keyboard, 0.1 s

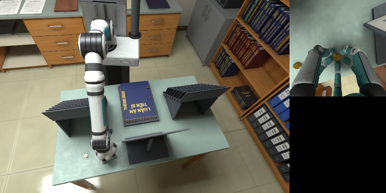R -136 962 246, 3 100 4, 45 2 -89, 33, tips 0 -24 146, 23 -8 147, 15 20 147, -14 20 147, -23 -8 147. Base. Camera 978, 6 82 57, 100 -8 0

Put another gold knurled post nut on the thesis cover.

> r1 x2 index -2 1 0 middle -1 -1 0 ring 1 -2 0 little 2 1 0
